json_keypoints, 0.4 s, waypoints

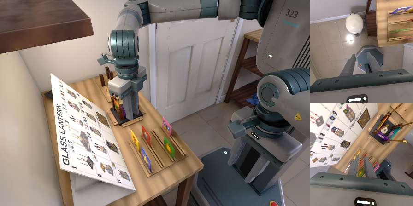R 582 -196 164, 0 0 -100, -86 -51 0, 22. L 407 141 178, 0 0 -100, 6 -100 0, 46. Base. Camera 719 265 630, -33 -67 -66, -90 45 -1
{"right": {"points": [582.0, -196.2, 284.3, 599.9, -185.5, 164.3, 564.0, -206.7, 164.3]}, "left": {"points": [406.8, 140.6, 298.0, 408.7, 108.3, 177.9, 404.5, 173.7, 178.2]}, "base": [0.0, 0.0, 0.000]}

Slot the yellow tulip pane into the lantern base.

{"right": {"points": [591.6, -168.6, 261.9, 612.6, -166.1, 141.9, 571.2, -170.5, 141.8]}, "left": {"points": [406.9, 140.7, 298.0, 408.8, 108.5, 177.9, 404.6, 173.9, 178.1]}}
